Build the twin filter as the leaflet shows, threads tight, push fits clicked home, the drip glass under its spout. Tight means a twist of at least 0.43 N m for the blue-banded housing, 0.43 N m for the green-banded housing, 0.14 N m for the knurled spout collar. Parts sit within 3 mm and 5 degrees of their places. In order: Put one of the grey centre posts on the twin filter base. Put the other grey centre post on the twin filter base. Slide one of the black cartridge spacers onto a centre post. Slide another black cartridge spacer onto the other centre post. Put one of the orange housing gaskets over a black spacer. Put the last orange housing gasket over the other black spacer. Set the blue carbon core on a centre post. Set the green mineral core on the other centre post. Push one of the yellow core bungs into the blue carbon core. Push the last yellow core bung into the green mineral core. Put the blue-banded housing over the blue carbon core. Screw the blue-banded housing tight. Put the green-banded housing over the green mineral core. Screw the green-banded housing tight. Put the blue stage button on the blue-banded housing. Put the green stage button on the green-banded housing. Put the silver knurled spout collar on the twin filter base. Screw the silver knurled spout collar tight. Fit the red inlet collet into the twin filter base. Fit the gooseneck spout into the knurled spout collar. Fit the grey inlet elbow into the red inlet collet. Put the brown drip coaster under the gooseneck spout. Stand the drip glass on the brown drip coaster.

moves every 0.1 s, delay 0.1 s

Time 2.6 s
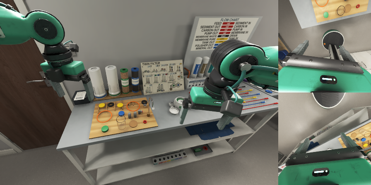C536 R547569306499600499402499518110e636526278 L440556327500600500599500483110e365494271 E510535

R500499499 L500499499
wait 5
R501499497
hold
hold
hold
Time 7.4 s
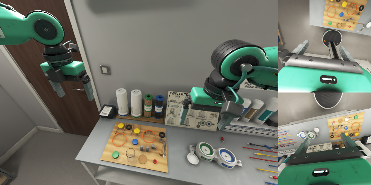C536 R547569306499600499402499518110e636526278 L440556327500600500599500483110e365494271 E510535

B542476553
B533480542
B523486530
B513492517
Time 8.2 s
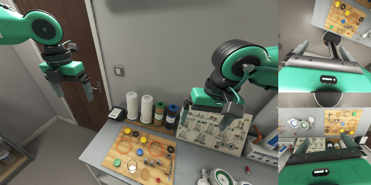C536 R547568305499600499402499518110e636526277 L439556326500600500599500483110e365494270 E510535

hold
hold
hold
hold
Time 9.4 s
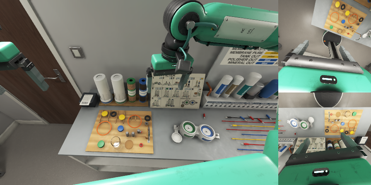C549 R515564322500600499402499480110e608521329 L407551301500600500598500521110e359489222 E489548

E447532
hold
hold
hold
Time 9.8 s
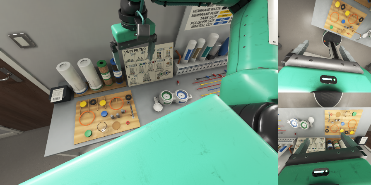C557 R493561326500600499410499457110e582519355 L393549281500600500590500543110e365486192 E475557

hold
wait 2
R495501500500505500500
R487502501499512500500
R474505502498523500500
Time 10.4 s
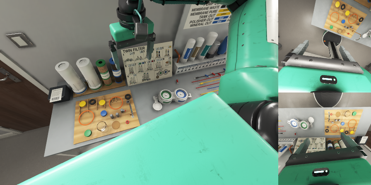C557 R492561326500600499409499459110e580518355 L393548280500600500590500544110e365486192 E475557

R462507503498533500500e465491505
R455510502497541500500e461489504
R453513500496546501500e461491502
R456517498496548502500e464495501
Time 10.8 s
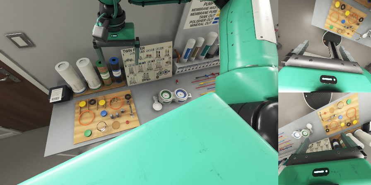C557 R477565327500600495400500502110e567515357 L393549280500600500590500544110e365486192 E475557

R459520496497549502500e467497501
R463523494497549503500e470497500
R466525492497549504500e473497499
R469527490498549505500e475496498
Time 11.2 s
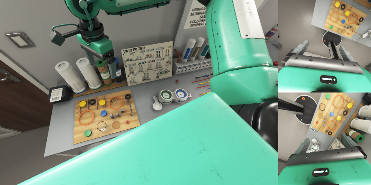C557 R459573326494599492426501567110e553513357 L393548280500600500590500544110e365486191 E475557

R472528487499549506500e472494495
R476529482500549506500
R479528478500549506500
R485523473500548505500
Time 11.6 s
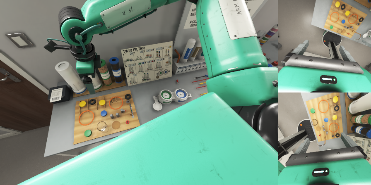C557 R447586321484599499488500599110e541510355 L393549280500600500590500544110e365486191 E475557

R490519468501547505500e459479480
R497512463502546505500e458474473
R504507458503546504500e457473469
R509502459503544504500e460476467 L502499499
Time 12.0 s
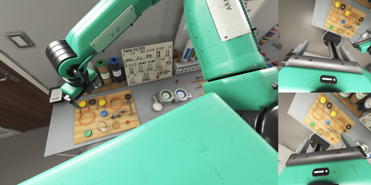C557 R442595308481597512553500585110e524501347 L393549280500600500590500544110e365486191 E475557

R511499462502540503500e465479467
R511497468502532502500
R509496475502524502500
R507497483501516501500
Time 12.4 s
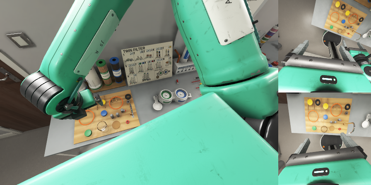C557 R446595293489596525590499543110e510492333 L393549280500600500590500544110e366486192 E475557

R506498488500509500500
R504499493500504500500
hold
hold
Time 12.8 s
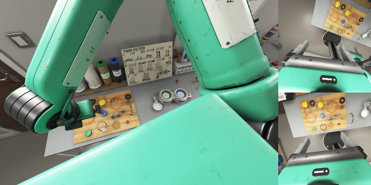C557 R447594287492596528596500528110e505489328 L393549281500600500590500544110e366486192 E475557

hold
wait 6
R501499504500495500460
R501499511500487500460
R502502520501475501460
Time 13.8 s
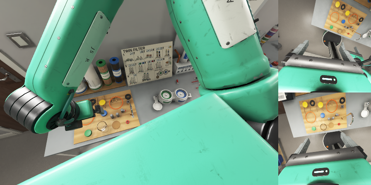C557 R447594288492596528595500530104e506489329 L393549280500600500590500544110e366486192 E475557

R503506526501465501460
R505511529501457501475e536518533
R506516528501452501500e540522534
R506518525501449501500e542526533
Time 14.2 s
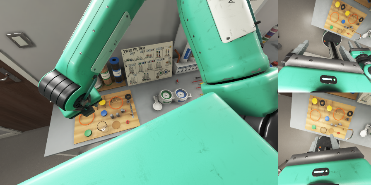C557 R448597298479595522572500570039e518495340 L393549281500600500590500544110e366486192 E475557

R506519522501449501500e540529530
R505519519501452501500e534528524
R504518516501456502500e529528520
R502518514500457502500e522531517
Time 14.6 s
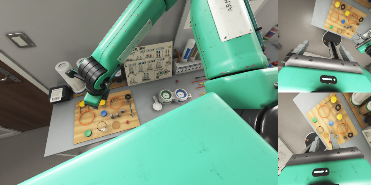C557 R449605308468595502508500600039e534506352 L393549280500600500590500544110e365486192 E475557

R500520512500457501500e516539518
R498522509500457501500e515562522
R499525506499454501500e513573521
R501527503498452501500e500564512
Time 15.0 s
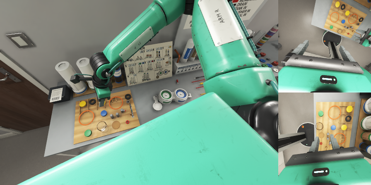C557 R448613313470594482448500586039e542523360 L393549280500600500590500544110e365486192 E475557

R501528501499450501500
R501530499499449501500
R502531498498449501500
R504531499498449500500
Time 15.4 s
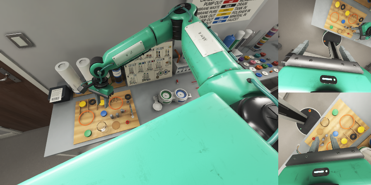C557 R448626314489593465405500531039e538546363 L393549280500600500590500544110e365486191 E475557

R505532501498449500500
R505532502498449500500e462521489
R505533503499449500500
R505534503499450499500
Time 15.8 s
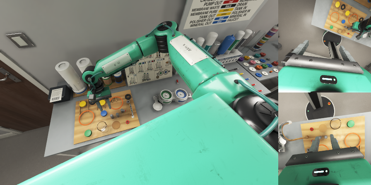C557 R449640314516592463409500460039e526557360 L393549280500600500590500544110e365486191 E475557

R504534503499453499500
R503532503499459499500
R503529503500469499500
R503526502500480500500
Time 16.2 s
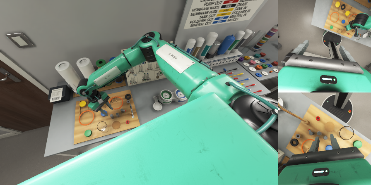C557 R451652316535591478448500414039e512565354 L393549280500600500590500544110e366486192 E475557

R502522501500490500500
R502518500
R501512500
R501506499
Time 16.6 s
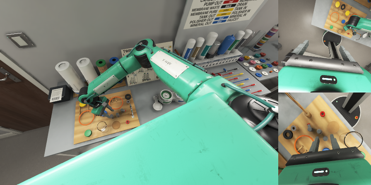C557 R451664317541590488472500404039e507570351 L393549280500600500590500544110e366486192 E475557

R501502499
hold
hold
hold
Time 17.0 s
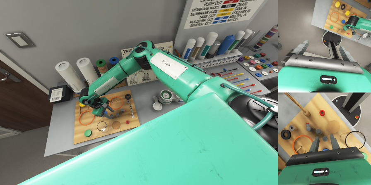C557 R451666316541591488472500404039e507572350 L393549280500600500590500544110e365486192 E475557

hold
hold
R502498500
hold
R501499500
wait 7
R501504500
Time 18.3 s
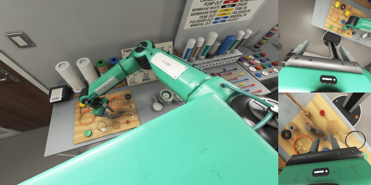C557 R451666317541591488472500404039e507572350 L393549280500600500590500544110e365486192 E475557

R500510500
R500517500
R500520499
R501518500
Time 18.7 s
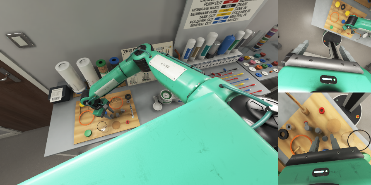C557 R451670317541590488472500404039e506574349 L393549280500600500590500544110e365486192 E475557

R501513500e496506496
R501507499
R501501499501500501461
hold
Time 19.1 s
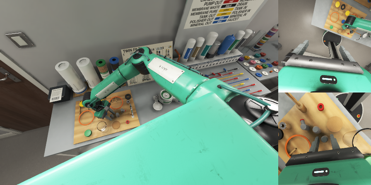C557 R450676317541591488472500404035e505577347 L393548280500600500590500544110e366486192 E475557

R501499500500500500500
hold
R501498499
R501491499
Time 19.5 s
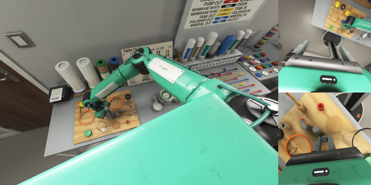C557 R450676317541591488472500404021e505577347 L393548280500600500590500544110e366486192 E475557

R503482500500501500500
R508470505500503500500
R516463511500506500500
R532466521500509500500
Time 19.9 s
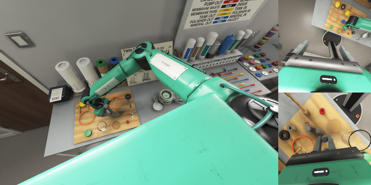C557 R452667318540591487469500405021e507573350 L393548280500600500590500544110e366486192 E475557

R548476528500511500500
R557486531500512500500
R561493528500512500500e562485518
R563496525500512500500e563487513
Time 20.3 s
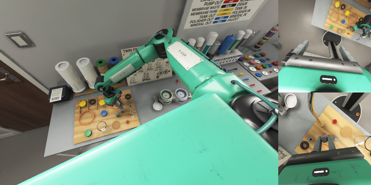C557 R468658328537591482456500410021e528564360 L393548280500600500590500544110e366486192 E475557

R563496521500512500500e565489508
R565497519500513499500e566492503
R566497517499513499500e568492498
R566498516499514500500e568492493
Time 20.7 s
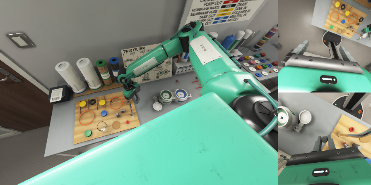C557 R494658338534591475440500420021e556559364 L393549280500600500590500544110e365486191 E475557

R566498515500514500500e567492488
R566499514500513500500e566492483
R566499514500513500500e564493478
R564500514500513500500e564500472
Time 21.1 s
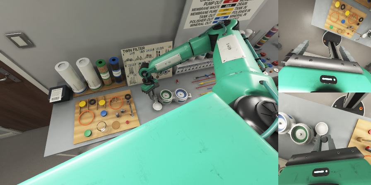C557 R525657346527591468424499435021e585555359 L393548280500600500590500544110e365486191 E475557

R565501514500512499500e560506468
R566502515500512499500e553502467
R565502516500511499500
R562503515500510499500
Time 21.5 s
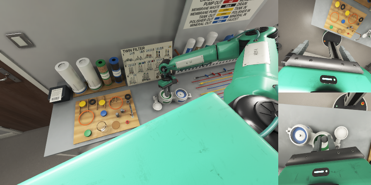C557 R552658353521591463413499450021e611555345 L393548280500600500590500544110e365487191 E475557

R559504514500509499500
R548503512501506500500
R536503509501503500500
R524502506
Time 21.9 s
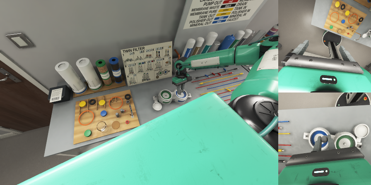C557 R575660359516591461408500460021e624555333 L393549280500600500590500544110e364486192 E475557

R515502503
R507504501
R502506500
R500506499
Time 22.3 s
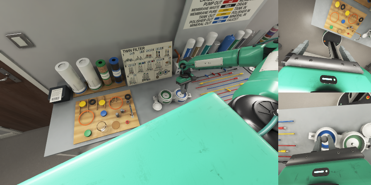C557 R581661361517591462408500460021e627555331 L393549280500600500590500544110e364486192 E475557

R499504499
hold
hold
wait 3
R499499498
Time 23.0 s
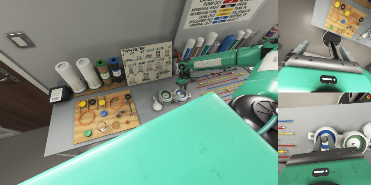C557 R581663361517591462408500460021e626555332 L393549280500600500590500544110e364486192 E475557

hold
hold
R499498499
hold
hold
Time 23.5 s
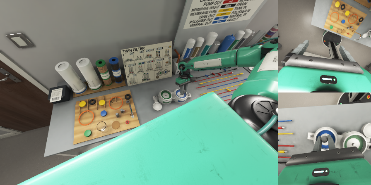C557 R580663361517591462408500460021e626555332 L393549280500600500590500544110e364486192 E475557

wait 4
R499502501
R498504504
R498505503
R499505501
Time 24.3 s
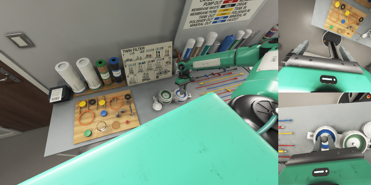C557 R580664362517591462408500460021e625556333 L393549280500600500590500544110e364486192 E475557

R500505499
R500506498
R500507498
R500508498
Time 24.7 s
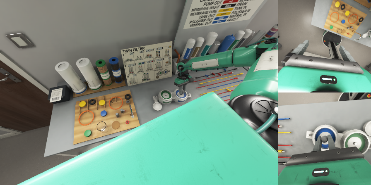C557 R580666362517591462408500460021e624557334 L393549280500600500590500544110e365486192 E475557

hold
hold
hold
R501505498
R501509497
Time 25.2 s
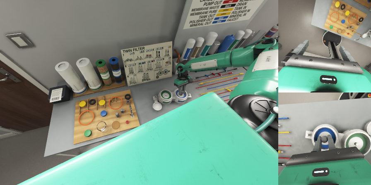C557 R580668362517591462408500460021e623558335 L393549280500600500590500544110e364486192 E475557

R501512496
R502515495
hold
hold
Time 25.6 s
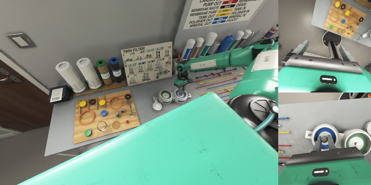C557 R580669363517591461408500460021e623558337 L393549281500600500590500544110e365486193 E475557

R501510496
R501505497
R501501498
R500498498
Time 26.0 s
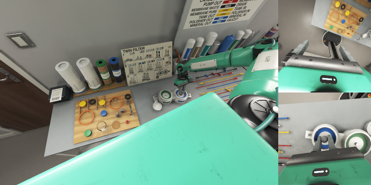C557 R580668363517591461408500460021e623558335 L393549281500600500590500544110e365486192 E475557

R500497498
hold
hold
hold
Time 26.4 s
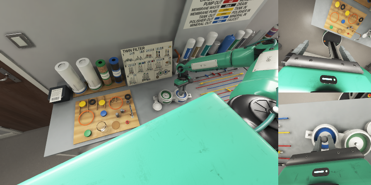C557 R580668362517591461408500460021e623558334 L393548280500600500590500544110e364486191 E475557

R499497500500500500511
hold
hold
hold
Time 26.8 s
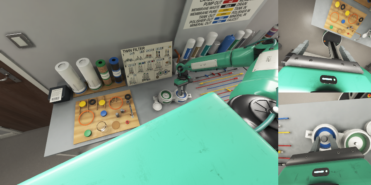C557 R579668362517591461408500460032e623558334 L393549280500600500590500544110e365486192 E475557

R501498498
R501492498
R499485499
R495478497500501500500
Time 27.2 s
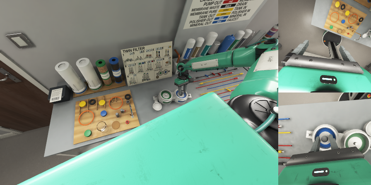C557 R580666362517591461408500460032e624557334 L393549280500600500590500544110e364486192 E475557

R489475494
R474478489500502500500
R457482484500503500500
R444488481500504500500
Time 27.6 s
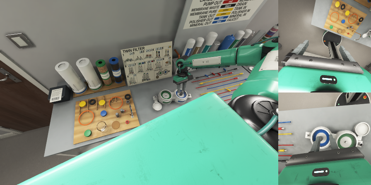C557 R574658360516591461408500462032e626555332 L393549280500600500590500544110e364486192 E475557

R438494480500505500506
R436500481500505500500e465506530
R436504483500505500500e459507532
R436507486500505500500e453510532
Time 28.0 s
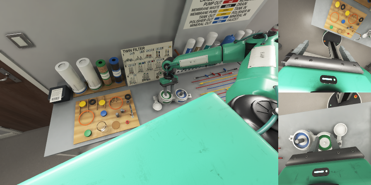C557 R546655351513591460405500469038e616557341 L393549280500600500590500544110e365486192 E475557

R436511489500506500500e451514529
R436514490500506501500e449515526
R437515490500506501500e448517522
R437515488501506501500e445517519
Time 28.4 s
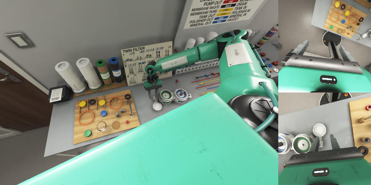C557 R519660347510591459403500476038e596562354 L393548280500600500590500544110e365486192 E475557

R437513486501505501500
R438510482501505501500
R438507478500505501500
R441502473500505500500
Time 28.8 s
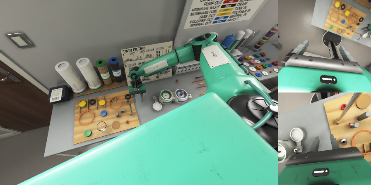C557 R493665340507591459401500484038e574569360 L393548280500600500590500544110e365486191 E475557

R443498469500505500500e450508503
R447494467501505501500
R453493467501504501500
R464493472500503501500
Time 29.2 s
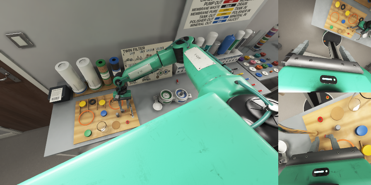C557 R469664327504591458400500491038e553573361 L393548280500600500590500544110e365486191 E475557

R475495479500502501500
R486499487500502500500
R493503492
R498505496
